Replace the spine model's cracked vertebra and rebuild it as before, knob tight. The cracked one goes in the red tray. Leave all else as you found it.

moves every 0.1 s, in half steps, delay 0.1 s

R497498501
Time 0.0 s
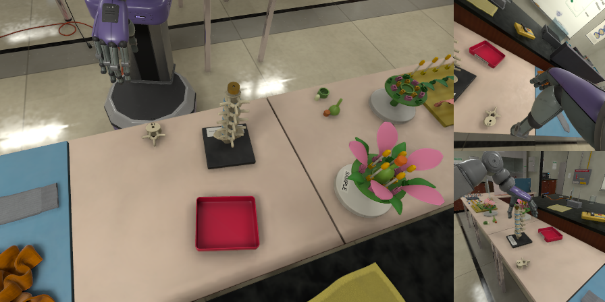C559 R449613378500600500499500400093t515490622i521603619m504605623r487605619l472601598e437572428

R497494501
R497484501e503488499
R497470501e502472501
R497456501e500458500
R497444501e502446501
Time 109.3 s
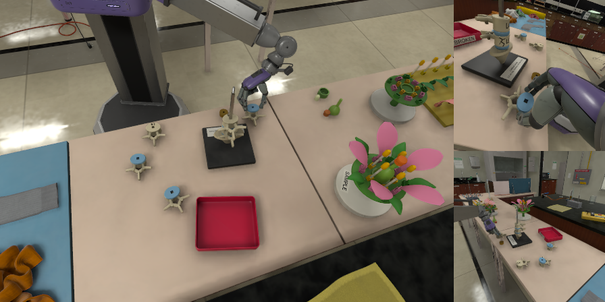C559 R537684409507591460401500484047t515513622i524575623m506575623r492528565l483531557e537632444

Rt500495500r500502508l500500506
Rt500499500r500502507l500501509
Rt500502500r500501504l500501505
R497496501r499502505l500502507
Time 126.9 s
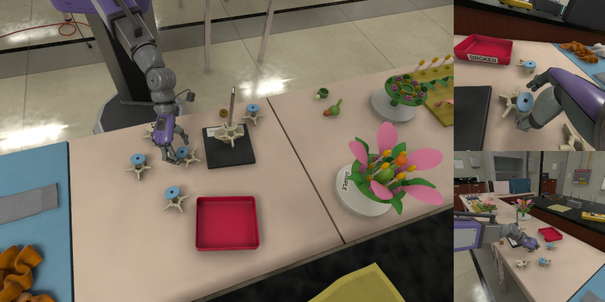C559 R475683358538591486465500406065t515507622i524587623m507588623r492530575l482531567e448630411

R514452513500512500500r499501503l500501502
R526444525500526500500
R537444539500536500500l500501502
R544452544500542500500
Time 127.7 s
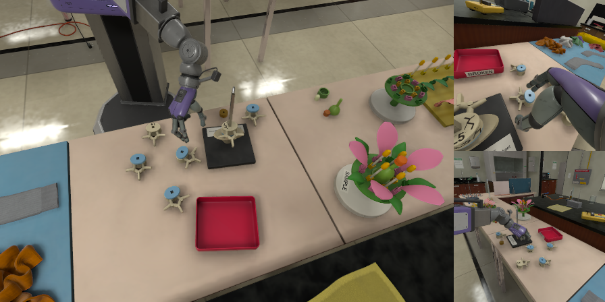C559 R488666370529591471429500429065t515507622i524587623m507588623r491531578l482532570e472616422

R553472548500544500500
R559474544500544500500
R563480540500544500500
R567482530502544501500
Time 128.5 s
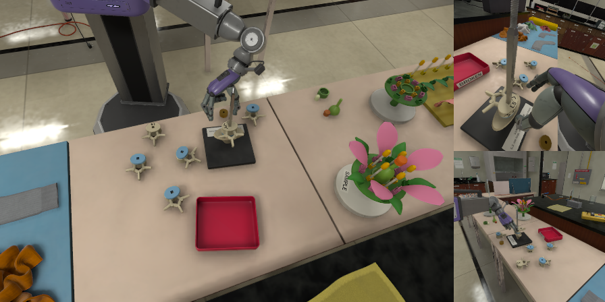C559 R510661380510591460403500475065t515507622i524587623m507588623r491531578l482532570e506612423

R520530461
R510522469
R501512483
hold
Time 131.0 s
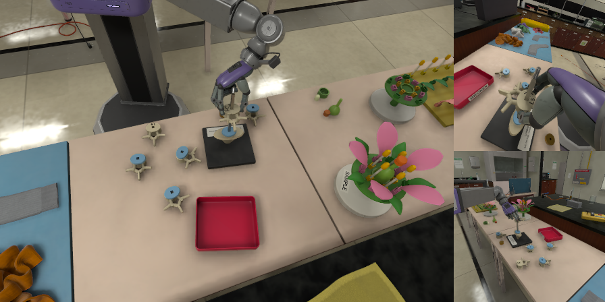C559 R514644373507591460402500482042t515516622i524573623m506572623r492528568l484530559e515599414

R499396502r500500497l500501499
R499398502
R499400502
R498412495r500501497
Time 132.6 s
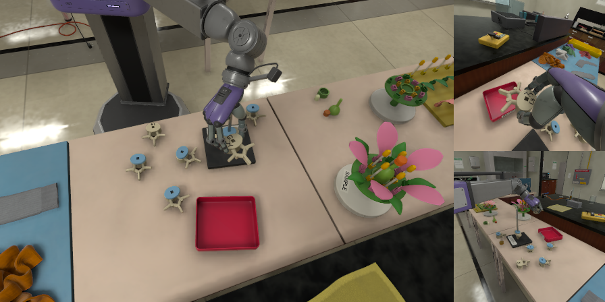C559 R513634333527592470426500433042t515516622i524573623m506572623r492529564l483531557e500588388

R491570417499458497500
R493576418501456498500
R494576421499456497500
R494580427498456499500
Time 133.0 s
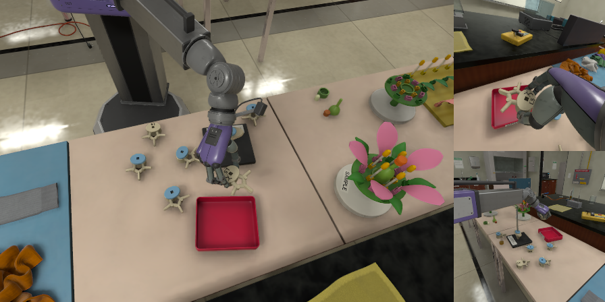C559 R512648318534592479448500415042t515516622i524573623m506572623r492529564l483531557e491599375

R494584431498458499500
R494590440498458499500
R495592454498462499500
R496580470498470499500
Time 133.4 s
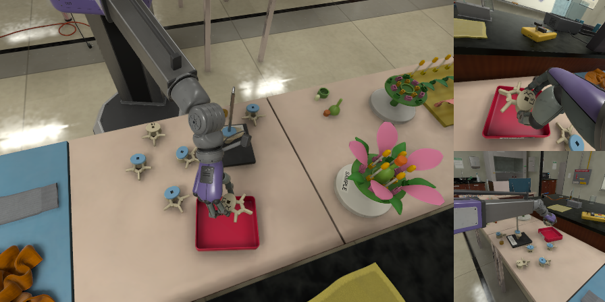C559 R512664306539592489473500404042t515516622i524573623m506572623r492529564l483531557e483613361

R498560486501482498500
R498538495
hold
Rt501513498i499492499m501494499l501500500
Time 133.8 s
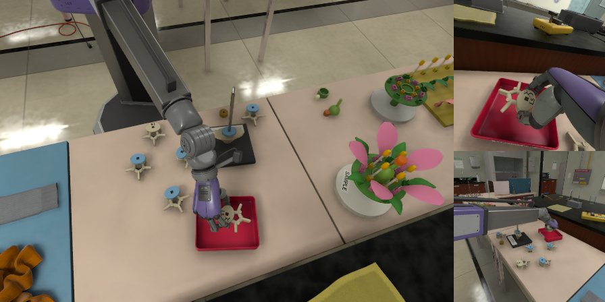C559 R512675302540591493483500401042t515516622i524573623m506572623r492529564l483531557e479625354

hold
hold
R497506501500498500500
R495516498
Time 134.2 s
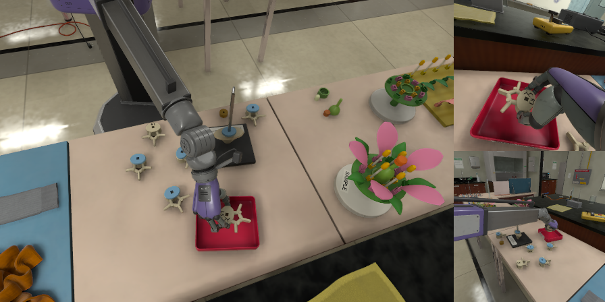C559 R512675303540591493483500401042t515515622i524573623m507572623r492529564l483531556e479625354

R495526498500496500500
R496532498
R497534501
R497536501
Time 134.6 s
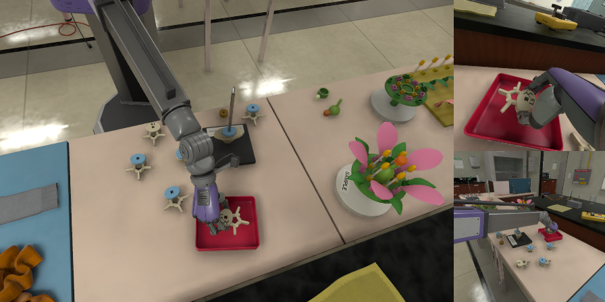C559 R511681302540591494485500401042t515515622i524573623m507572623r492529564l483531556e478629353

R497532501
R499522502
R499510502
hold
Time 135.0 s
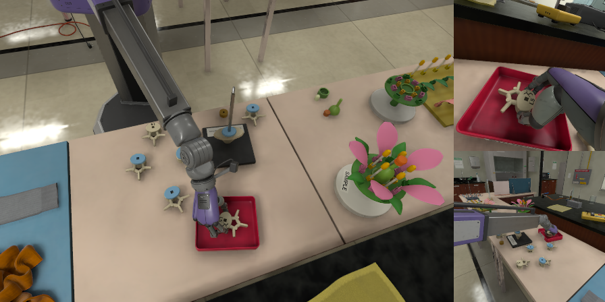C559 R511687302540591494485500401042t515515622i524573623m507572623r492529564l483531556e478635353

hold
hold
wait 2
R499494502
hold
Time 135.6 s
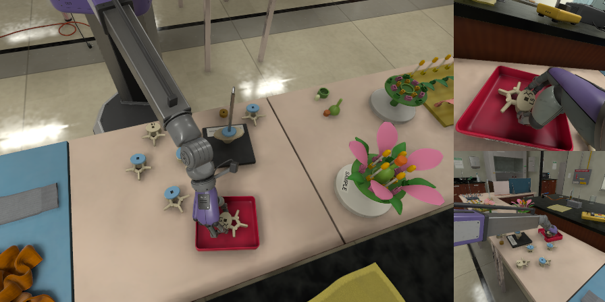C559 R511687302540591494485500401042t515515622i524573623m507572623r492529564l483531556e478636353

hold
hold
Rt501510498i499494499m499495498
Rt500504500i500498500m500498500r500500499
Rt500499500i500501500m500501500r500500501
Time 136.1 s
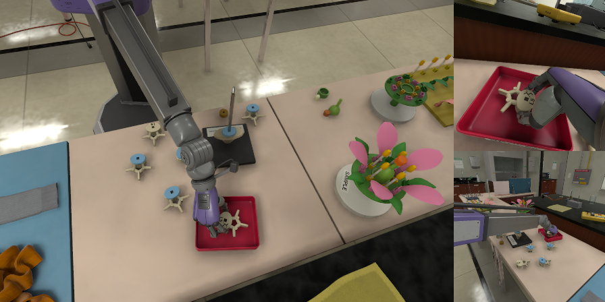C559 R511687302540591494485500401043t515515622i524573623m506572623r492529564l483531556e478635353

Rr499500500
Rt500499500i500501500m500501500r500500499
Ri500501500m500501500r500500499
Rt500497500i500503500m500503500
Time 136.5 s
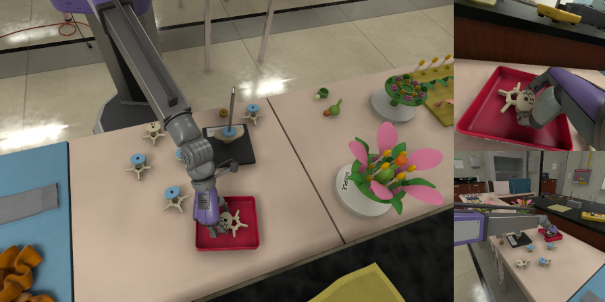C559 R511687302540591494485500401046t515513622i524574623m506574623r492529565l483531556e478635353

Rt500495500i500508500m500508500r500500503l500499504
Rt500493500i500511500m500512500r500499505l499500505
Rt500494500i500511500m500511500r499501509l499500509
Rt500497500l500500506
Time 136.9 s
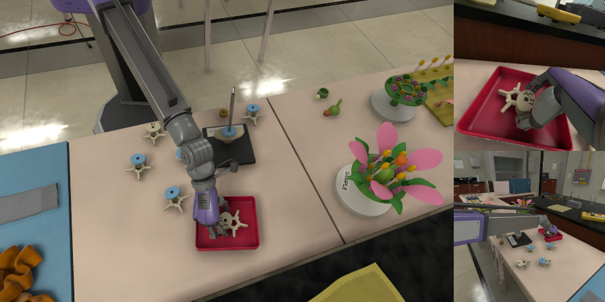C559 R511687302540591494485500401061t515507622i524584623m507583623r493528569l483531560e478635353

Rt500500499r499503507l500501507
R498496504t500502500r500501503l500501502
R497482503i499499500r500501503l500501502
R493466506500502500500t500501500r500501502l500501502
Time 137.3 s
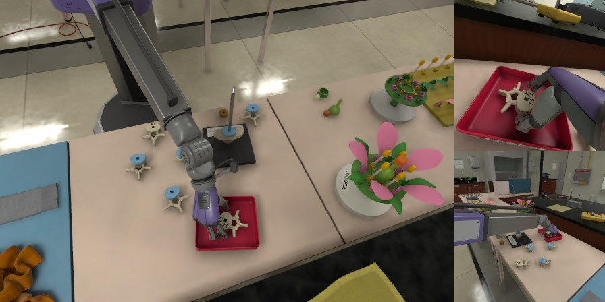C559 R511687302540591494485500401067t515506622i524588623m507588623r492530576l482532567e478635353

R472446518500510500500l500501504
R449438536500522500500
R425444558500532500500
R413458575500540500500
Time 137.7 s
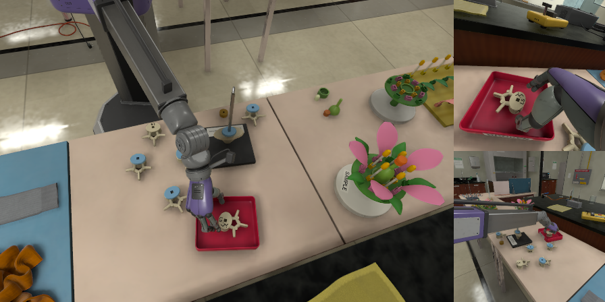C559 R505678306540591491477500403065t515507622i523587623m507588623r492532578l482532570e476628357

R409474589500544500500
R412484597500546500500
R417494601500546500500
R420498604500546500500
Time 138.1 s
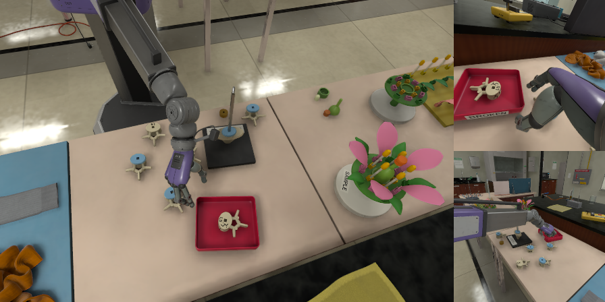C559 R489673322536591480451500413065t515507622i523587623m507588623r492532578l482532570e468623375

R426502605501546503500
R427504608501546503500
R431508609502546501500
R432510612500546500500
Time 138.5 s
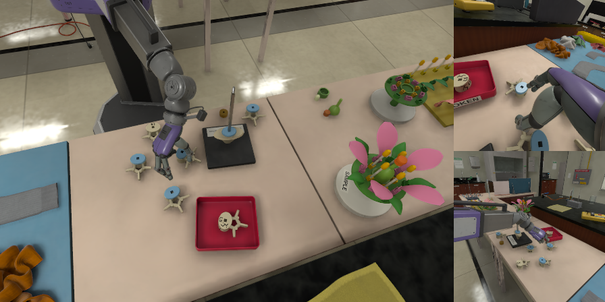C559 R475674341528591470428500431065t515507622i523587623m507588623r492532578l482532570e464622394

R434510613502546501500
R434512613502546501500
R436512612502546501500
R435516609502544501500
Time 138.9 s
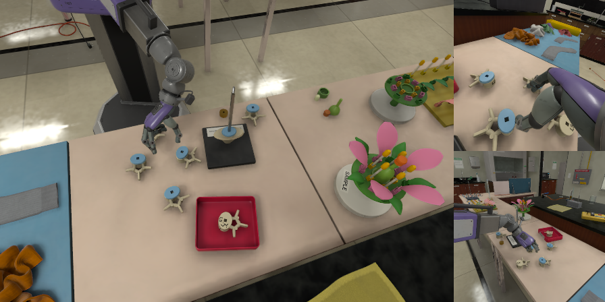C559 R462676361519591463411500455065t515507622i523587623m507588623r492532578l482532570e460623411

R438518604502542501500
R443518593502536501500
R455518570502524501500
R468518547502512501500
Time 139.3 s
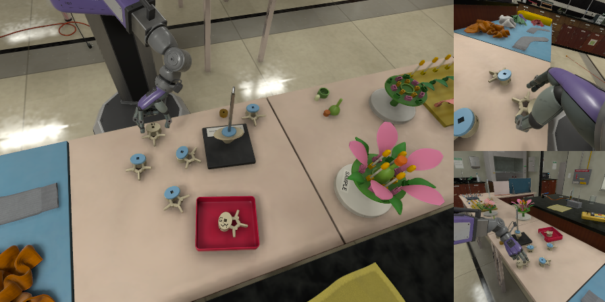C559 R451679380509591459402500479065t515507622i523587623m507588623r492532578l482532570e456625424

R483512523
R493506510502502501500
hold
hold
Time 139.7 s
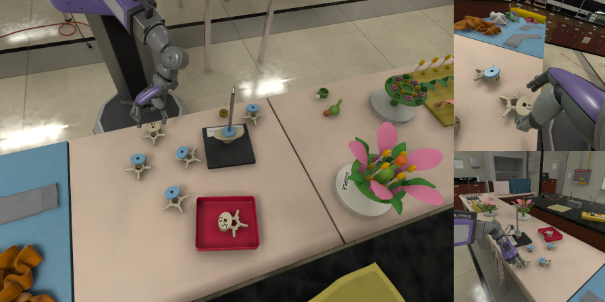C559 R448681384507591460402500482065t515507622i523587623m507588623r492532578l482532570e454627429

R498498499
hold
hold
R498500499
hold
R498500499
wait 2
R497508501
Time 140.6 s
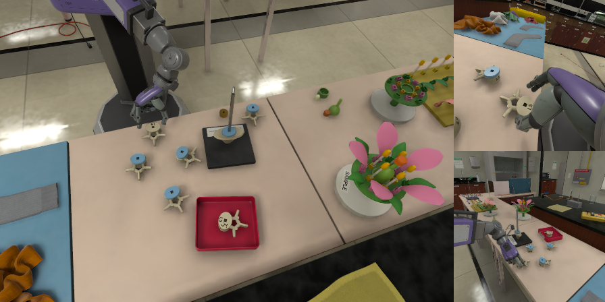C559 R448681384507591460402500482065t515507622i523587623m507588623r492532578l482532570e454627428

R497516501
R497526501
R499530502
R499530502
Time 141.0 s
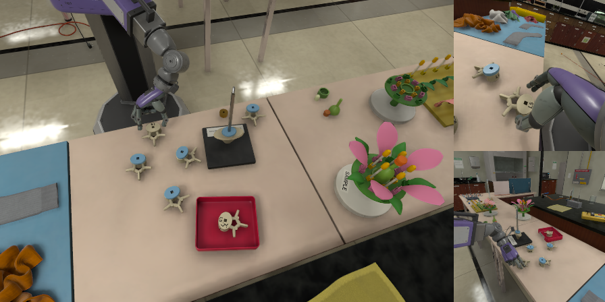C559 R448684384507591460402500482065t515507622i523587623m507588623r492532578l482532570e454629428

R499522502500502500500
R497512501
hold
hold
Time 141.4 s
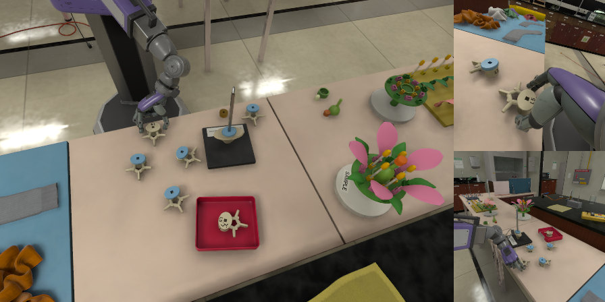C559 R448689384507591460401500483065t515507622i523587623m507588623r492532578l482532570e455633428

hold
Rt500503500i500497500m500497500
Rt500506500i500493500m500493500
Rt500509500i500491500m500490500
Rt500510500i500490500m500489500
Rt500508500i500489500m500489500
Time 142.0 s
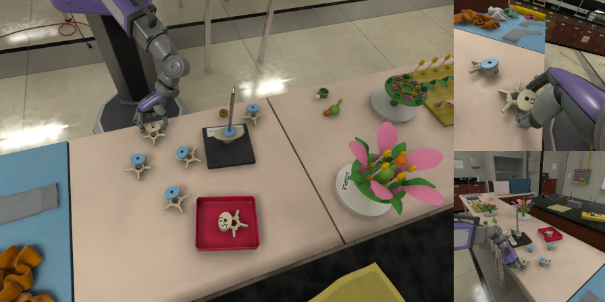C559 R448689384507591460401500483054t515512622i523581623m507582623r492532578l482532570e455633428

Rt500506500i500493500m500494500
Rt500498500i500498500m500498499
R500500500t501506498i500497499m500496498r500499497l500499498
Rt501514497i499493499m499493497r500499496l501499496
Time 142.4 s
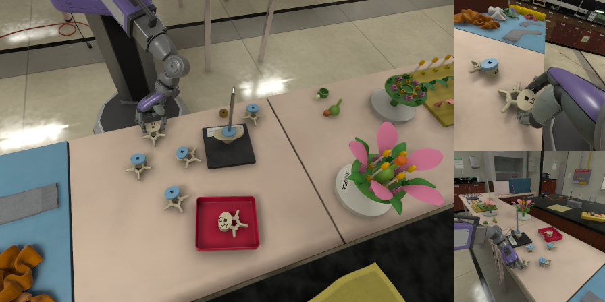C559 R448688384507591460401500483045t515514622i524575623m507574623r492532578l482532570e455633428

Rt501517497m499493498
R498492499t501518497i499489499m500489498r500499496l502500496
R500478500t501519496r500499496l501500496
R510458498r500499496
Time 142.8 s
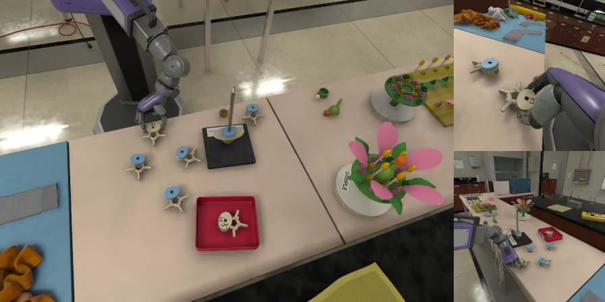C559 R448688384507591460401500483042t515516622i523574623m506573623r492530574l483531565e455633428

R528438495t501517497i499491499m500492498r500499496l501499496
R547422488t500515497i499492499r500499496l501500496
R561410486t500517497i499491499r500499496
R567404484t501519496m499491498r500499496l500500497
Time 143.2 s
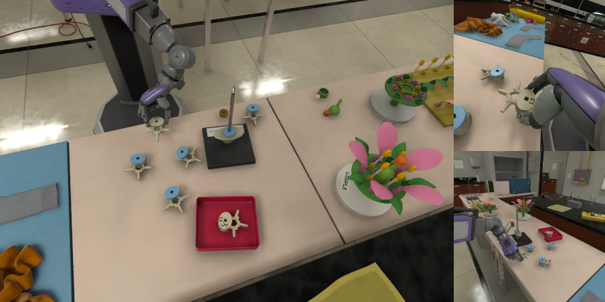C559 R454676383507591460401500483042t515516622i524573623m507573623r492529570l484531560e459625427

R567400482i499490498m499490497r500499496l500500498
R566398481r500500496
R565398483
R565398483
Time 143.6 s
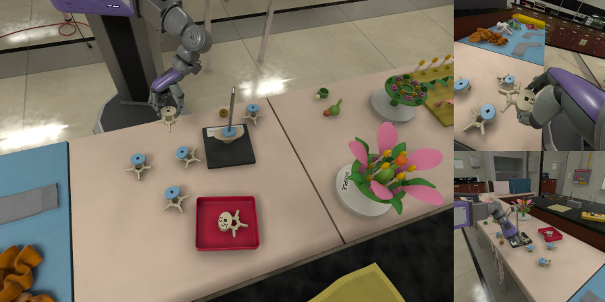C559 R467658380507591460401500483042t515516622i524573623m506572623r492528566l484531557e470610424

R563398482t501520496r500500497
R566398481
R567398484
R571400484
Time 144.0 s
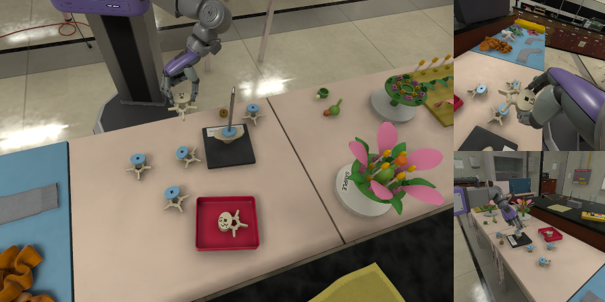C559 R480639376507591460401500483042t515516622i524573623m506572623r492528565l483531557e481595420

R573406485
R581414486
R589422488
R594438490
